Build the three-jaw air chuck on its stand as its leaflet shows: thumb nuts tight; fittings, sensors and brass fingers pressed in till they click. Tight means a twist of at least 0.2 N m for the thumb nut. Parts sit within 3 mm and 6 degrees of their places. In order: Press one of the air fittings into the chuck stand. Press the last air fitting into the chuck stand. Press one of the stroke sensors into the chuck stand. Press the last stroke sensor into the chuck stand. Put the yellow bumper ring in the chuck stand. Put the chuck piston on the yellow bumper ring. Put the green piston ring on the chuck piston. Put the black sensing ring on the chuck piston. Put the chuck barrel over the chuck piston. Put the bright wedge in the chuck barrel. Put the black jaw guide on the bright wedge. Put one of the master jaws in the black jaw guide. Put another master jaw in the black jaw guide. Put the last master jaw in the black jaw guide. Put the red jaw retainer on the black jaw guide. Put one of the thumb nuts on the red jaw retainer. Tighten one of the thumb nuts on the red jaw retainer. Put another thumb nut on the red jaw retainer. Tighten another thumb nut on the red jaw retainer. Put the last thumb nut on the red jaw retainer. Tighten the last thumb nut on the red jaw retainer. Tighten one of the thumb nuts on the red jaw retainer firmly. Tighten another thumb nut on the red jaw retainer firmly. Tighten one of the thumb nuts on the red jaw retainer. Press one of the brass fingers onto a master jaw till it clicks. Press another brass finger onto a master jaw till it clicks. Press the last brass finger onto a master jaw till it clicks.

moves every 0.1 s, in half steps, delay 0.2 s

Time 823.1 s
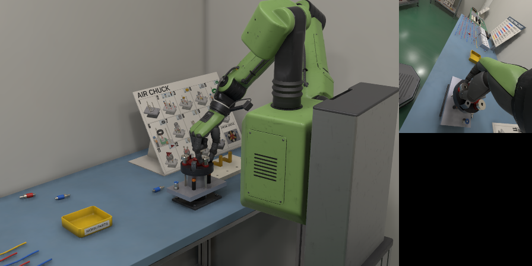C519 R500659652501600500416500446009t515531624i515565625m507544565r490542557e569560658

hold
Rm500501499r500501499
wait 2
Rt501506498i501493498
Rt500499500i500499500m500499500r500499501
Rt500498500i500501500
Rt500497500i500503500
Rt500497500i500504500
Rt500495500i500505500m500500503r500499502
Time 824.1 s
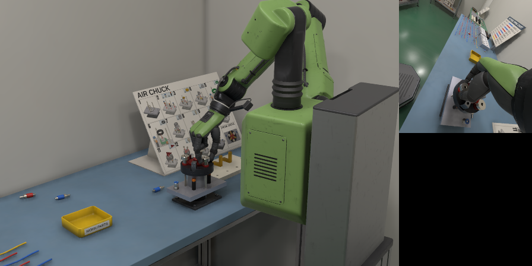C519 R500659652501600500416500446012t515529624i515566625m507544563r490542556e569560658

Ri500503500m500500506r500499505
Ri500501500r500499505
Rm499500506r500499506
Rt500499500m499500505r500499505
